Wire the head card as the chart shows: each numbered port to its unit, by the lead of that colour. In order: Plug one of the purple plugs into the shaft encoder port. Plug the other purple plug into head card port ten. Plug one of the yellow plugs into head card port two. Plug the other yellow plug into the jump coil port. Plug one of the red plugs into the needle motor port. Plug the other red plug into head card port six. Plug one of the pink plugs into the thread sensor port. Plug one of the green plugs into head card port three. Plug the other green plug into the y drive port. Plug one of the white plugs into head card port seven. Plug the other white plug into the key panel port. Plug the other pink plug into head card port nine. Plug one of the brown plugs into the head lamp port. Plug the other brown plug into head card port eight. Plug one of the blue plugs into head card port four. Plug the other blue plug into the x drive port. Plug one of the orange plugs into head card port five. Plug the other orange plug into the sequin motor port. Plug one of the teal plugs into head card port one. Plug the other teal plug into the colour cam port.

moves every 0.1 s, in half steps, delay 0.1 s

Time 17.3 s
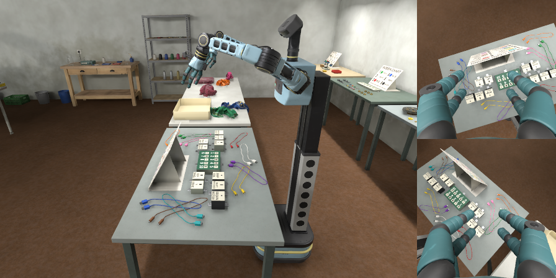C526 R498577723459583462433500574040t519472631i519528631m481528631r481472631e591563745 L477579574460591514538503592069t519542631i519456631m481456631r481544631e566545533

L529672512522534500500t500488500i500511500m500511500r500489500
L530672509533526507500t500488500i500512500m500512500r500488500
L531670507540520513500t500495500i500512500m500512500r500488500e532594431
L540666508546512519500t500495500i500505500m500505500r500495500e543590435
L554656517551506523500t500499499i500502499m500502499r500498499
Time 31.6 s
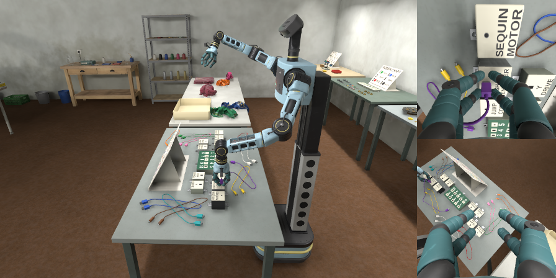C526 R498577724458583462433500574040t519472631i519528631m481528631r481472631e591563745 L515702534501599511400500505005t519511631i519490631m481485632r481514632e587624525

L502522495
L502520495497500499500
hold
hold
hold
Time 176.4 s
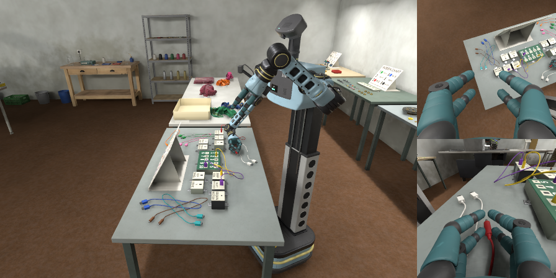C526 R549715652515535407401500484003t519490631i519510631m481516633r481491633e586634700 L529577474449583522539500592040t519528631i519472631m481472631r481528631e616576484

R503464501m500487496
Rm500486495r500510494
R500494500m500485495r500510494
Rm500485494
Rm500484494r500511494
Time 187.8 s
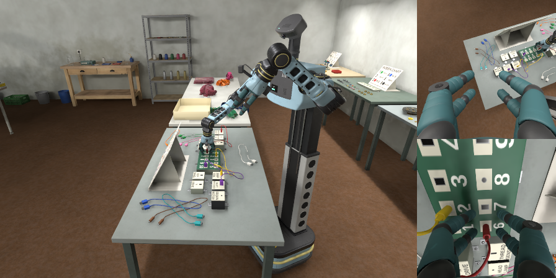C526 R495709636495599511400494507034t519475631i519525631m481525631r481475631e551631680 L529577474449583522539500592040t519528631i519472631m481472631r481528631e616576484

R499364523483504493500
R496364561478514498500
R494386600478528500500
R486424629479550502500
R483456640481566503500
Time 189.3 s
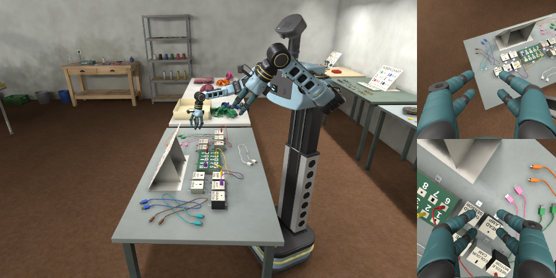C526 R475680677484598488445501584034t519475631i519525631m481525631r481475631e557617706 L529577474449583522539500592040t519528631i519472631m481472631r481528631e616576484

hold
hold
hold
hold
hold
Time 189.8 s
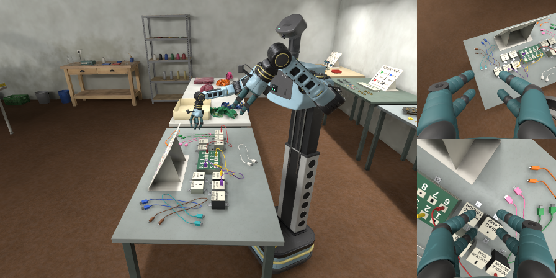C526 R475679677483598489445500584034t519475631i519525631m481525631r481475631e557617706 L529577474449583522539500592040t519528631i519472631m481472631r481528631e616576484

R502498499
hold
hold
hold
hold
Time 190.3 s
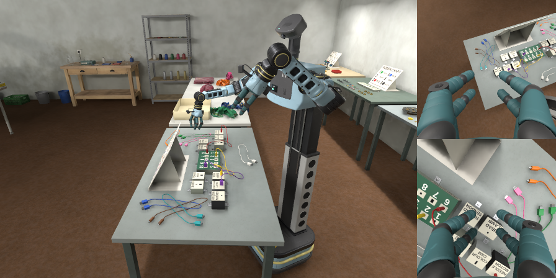C526 R475679676483598489445500583034t519475631i519525631m481525631r481475631e557617706 L529577474449583522539500592040t519528631i519472631m481472631r481528631e616576484

B501497500
B502489500
R501500502 B505477500
B508464500
B510454500
B512446500
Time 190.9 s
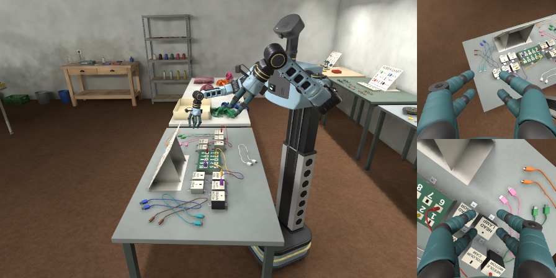C526 R471679682483598489445499583034t519475631i519525631m481525631r481475631e552617713 L526577480449583523539499592040t519528631i519472631m481472631r481528631e611576492

B513442500
B513440500
B513441500
B512445500
B511452500
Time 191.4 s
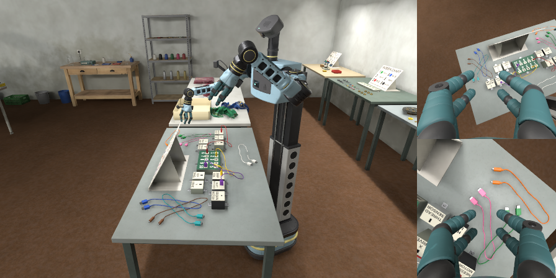C526 R453680708483598489445500583034t519475631i519525631m481525631r481475631e535617738 L507577506449583522539500592040t519528631i519472631m481472631r481528631e594576516

B508462500
B506473500
B503486500
hold
hold
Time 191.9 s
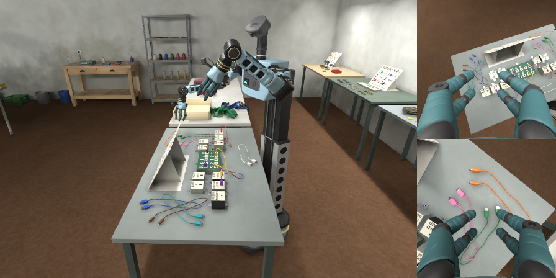C526 R442680724483598488445500583034t519475631i519525631m481525631r481475631e525617753 L496577522449583522539500592040t519528631i519472631m481472631r481528631e584576531

hold
hold
hold
R500552509496500505500
R502600512493502508500
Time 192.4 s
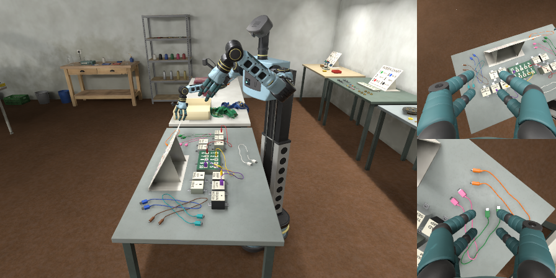C526 R443679723483598489445500583034t519475631i519525631m481525631r481475631e525617753 L497577520449583522539500592040t519528631i519472631m481472631r481528631e584576531

R506644508494502510500
R505650504
R505614502
R504564500
hold
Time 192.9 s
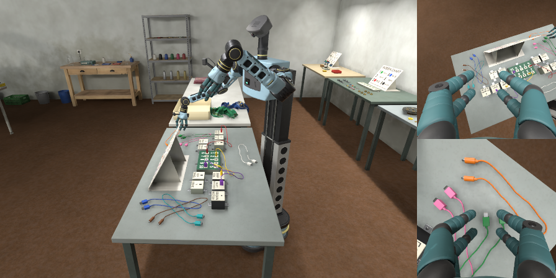C526 R443703724479597485446501584034t519475631i519525631m481525631r481475631e526625745 L497577521449583522539500592040t519528631i519472631m481472631r481528631e584576531

hold
L505498502
hold
hold
R504520498500496500500t500501500i500499500m500499500r500501500
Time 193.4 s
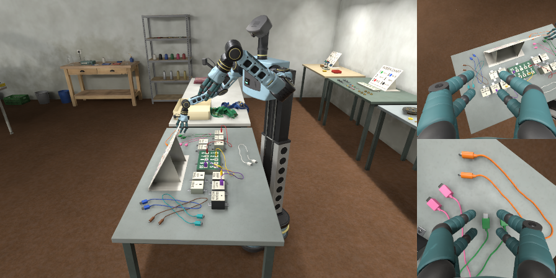C526 R443706724478597486446500584034t519475631i519525631m481525631r481475631e526626744 L497577521449583522539500592040t519528631i519472631m481472631r481528631e584576531

R506542499500492500500
R506560499
R506562499
R504552498
R504540500
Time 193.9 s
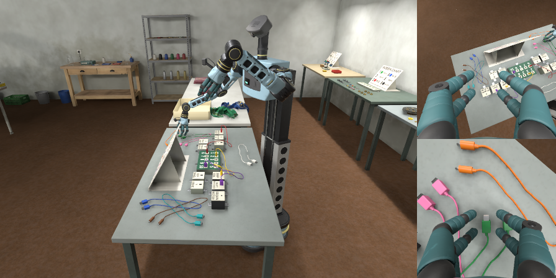C526 R443714724479597485443500582032t519476631i519524631m481524631r481476631e524628739 L497577521449583522539500592040t519528631i519472631m481472631r481528631e584576531

R503528501
R503518501
hold
R503504501
hold
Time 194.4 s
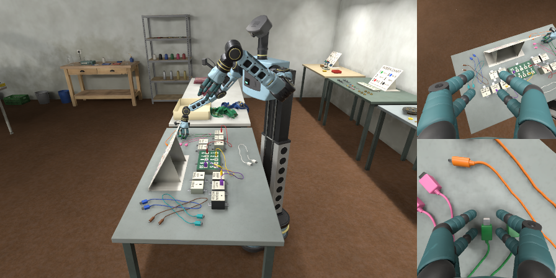C526 R443721724479597485443500582032t519476631i519524631m481524631r481476631e522630735 L497577521449583522539500592040t519528631i519472631m481472631r481528631e584576531

hold
hold
Rt500506500i500495500m500495500r500505500
hold
Rt500506500i500495500
Rt500506500i500495500m500495500r500505500
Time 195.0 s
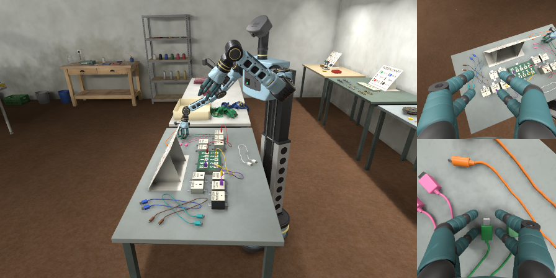C526 R443721724479597485443500582025t519480631i519521631m481522631r481478631e522629734 L497577521449583522539500592040t519528631i519472631m481472631r481528631e584576531

Rt500506500i500495500m500495500r500505500
Rt500506500i500495500m500495500
Rt500506500i500495500m500495500r500505500
Rt500506500i500495500m500495500r500505500
Rt500506500i500495500m500499500r500501500
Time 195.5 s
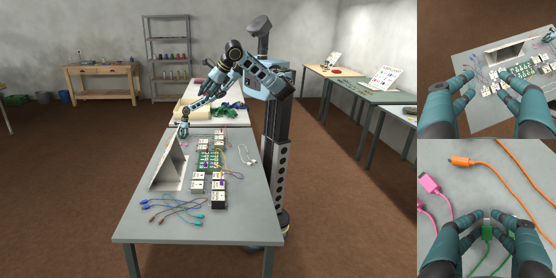C526 R443721724479597485443500582010t519488631i519514631m481518631r481483631e522629734 L497577521449583522539500592040t519528631i519472631m481472631r481528631e584576531

Rt500506500i500495500r500499500
Ri500495500
Ri500495500
Rt500494500i500501500m500492500r500506500
Rm500491500r500508500
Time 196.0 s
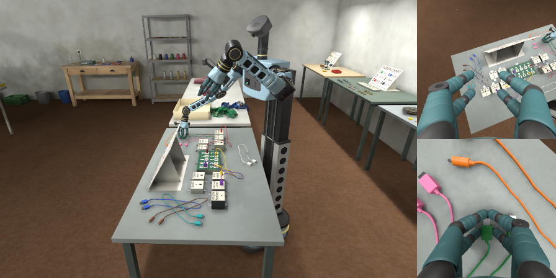C526 R443721724479597485443500582000t519495632i519509632m481517631r481483631e522629734 L497577521449583522539500592040t519528631i519472631m481472631r481528631e584576531

Rm500490499r500509499
Rt500498499m500489498r500510498
Rm500488498r500510498
R503500501m500487497r500511498
R503492501m500486496r500512497
R503476501m500485495r500513496
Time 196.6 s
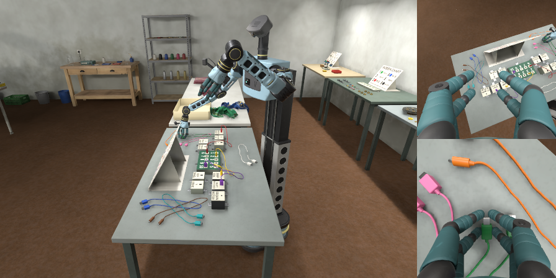C526 R444720724479597486443500582005t519489631i519510631m481516634r481485633e522629735 L498577521449583522539500592040t519528631i519472631m481472631r481528631e584576531

R503452501r500514495
R511424494498498501500m500484494r500515494
R523406488m500483493r500516493
R544404472500496500500r500517493e542470571
R561412457500494500500m500482492r500517492
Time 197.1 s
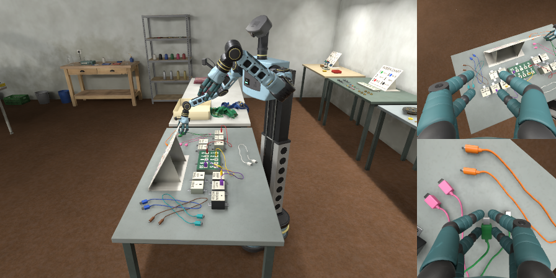C526 R445708723478597485442500582005t519489631i519510631m481515633r481485633e527628743 L497577521449583522539500592040t519528631i519472631m481472631r481528631e584576531

R574424443499492498500m500481491r500518492
R581436435499492498500m500480490r500519491
R580450424499490498500m500480490r500520490
R576466413499488498500m500479490r500521490
R563482401499488498500r500522490
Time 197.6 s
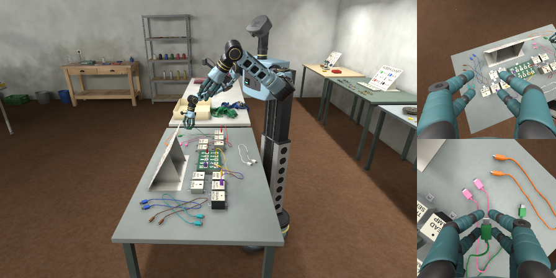C526 R460694711479597485438499578005t519489631i519510631m481515632r481484632e536622755 L497577521449583522539500592040t519528631i519472631m481472631r481528631e584576531

R552498396498488496500m500478490r500523490
R525522397m500477489r500524489
R496544403497494499500
R474560407m500476488r500525488
R465570417m500475488r500526488
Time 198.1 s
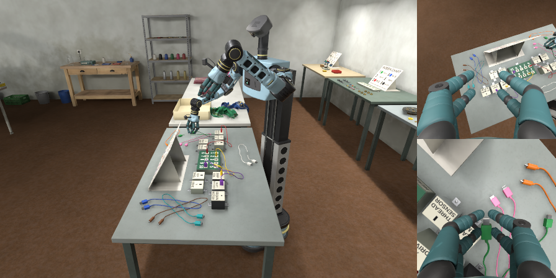C526 R466697690481597483433500574005t519489631i519510631m481515632r481484632e536628748 L497577521449583522539500592040t519528631i519472631m481472631r481528631e584576531

R467584434m500474487r500527487
R478594453r500528487
R490592476m500473486r500528486
R497578490r500529486
R500554500m500472485r500530485
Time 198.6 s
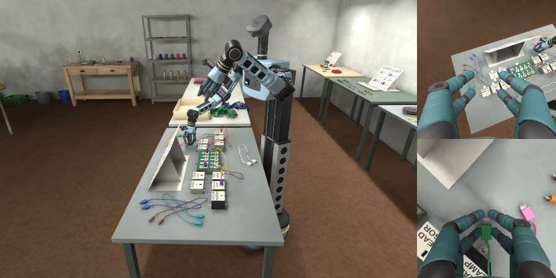C526 R461715678482597482433501574005t519489631i519510631m481515632r481485632e530636731 L497577521449583522539500592040t519528631i519472631m481472631r481528631e584576531

R502532504m500471485
Rm500471484r500531484
Rm500470483r500532483
Rm500469483
Rr500533482
Rm500468482r500534481
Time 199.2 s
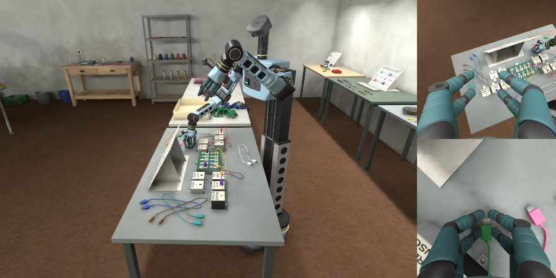C526 R461720678481597482433500574005t519489631i519510631m481515632r481485632e530637727 L497577521449583522539500592040t519528631i519472631m481472631r481528631e584576531

Rr500535481
Rm500467481r500535480
Rr500536480
Rm500466480r500536479
Rm500465480r500537479
Rt500490500i500511500m500475483r500528482
Rt500483500i500518499m500483486r500520485
Ri500516500m500485487r500517486
Rm500487489r500514488
Rm500488492r500511491
Ri500502500m500490494r500509494
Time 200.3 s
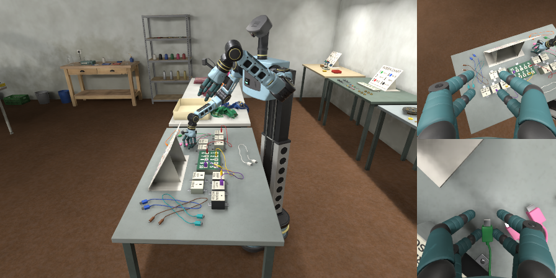C526 R461720679481597482433500574037t519473631i519526631m481517628r481486627e530637727 L497577521449583522539500592040t519528631i519472631m481472631r481528631e584576531

Rm500492496r500506497
Rm500493498r500504499
Rm500495499r500502500
Rm500497500r500500501
Rm500500501r500498502
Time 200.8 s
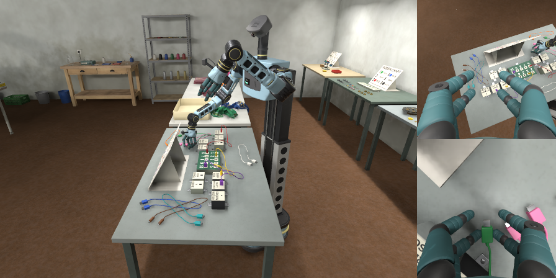C526 R461720678481597482433500574040t519472631i519528631m481517627r481485626e530637727 L497577521449583522539500592040t519528631i519472631m481472631r481528631e584576531

Rm500502502r500496503
Rm500504502r500494502
Rm500506503r500493503
Rm500508502r500492502
Rm500507502
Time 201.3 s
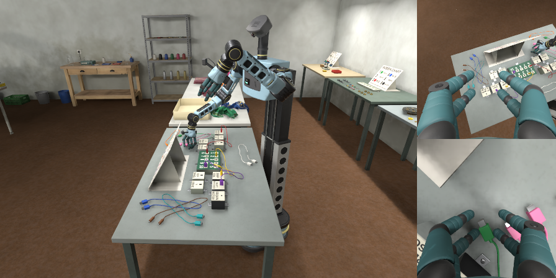C526 R461720678481597482433500574040t519472631i519528631m481520629r481479630e530637727 L497577521449583522539500592040t519528631i519472631m481472631r481528631e584576531

Rm500505501r500496501
hold
Rm500502500
Rr500499500
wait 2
R501486502
R502470504
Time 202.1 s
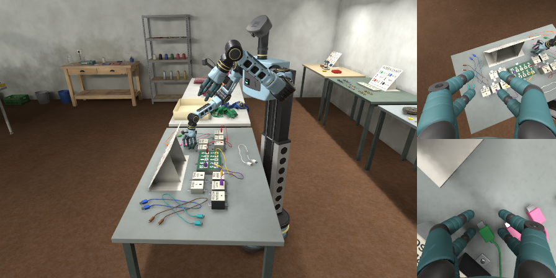C526 R461720678481597482433500574040t519472631i519528631m481528631r481472631e530637727 L497577521449583522539500592040t519528631i519472631m481472631r481528631e584576531

R502440504e498488530
R504424503
R503434501
hold
R501486502
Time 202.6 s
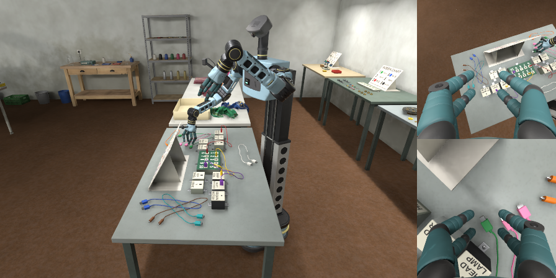C526 R461709679481597482433500574040t519472631i519528631m481528631r481472631e530635733 L497577521449583522539500592040t519528631i519472631m481472631r481528631e584576531

hold
hold
hold
R502470504
R500438504499500503500
R498394505497498504500
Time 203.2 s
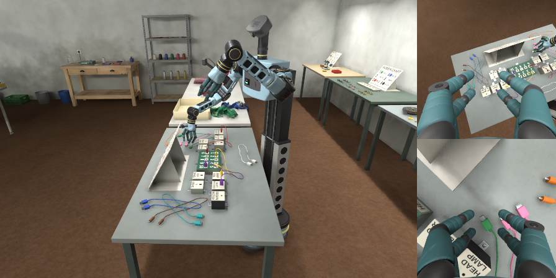C526 R461708679481597482433500574040t519472631i519528631m481528631r481472631e530635734 L497577521449583522539500592040t519528631i519472631m481472631r481528631e584576531

R498366505497498504500
R497346508497496504500
R497338508497496504500e476460540
R497336508494494505500
R498340510489488508500
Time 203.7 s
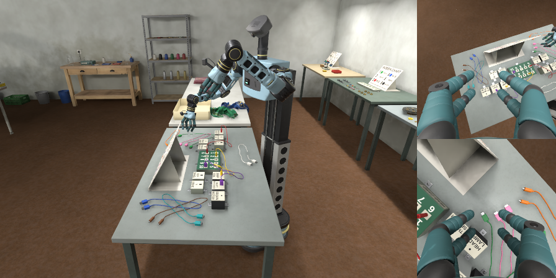C526 R460681680478596481432499573040t519472631i519528631m481528631r481472631e529629742 L497577521449583522539500592040t519528631i519472631m481472631r481528631e584576531

R499370516476474519500
R499406521465462527500
R498446526461460529500
R494472528465466527500
R493488522476478519500
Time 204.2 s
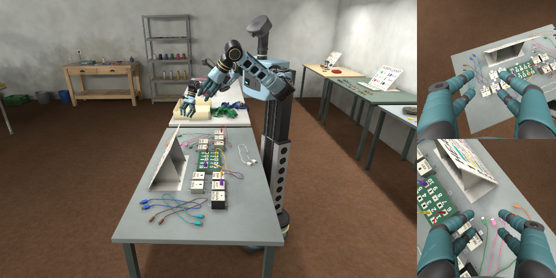C526 R459657682471587461420501560040t519472631i519528631m481528631r481472631e532621754 L497577521449583522539500592040t519528631i519472631m481472631r481528631e584576531

hold
hold
R501500502498500501500
hold
hold
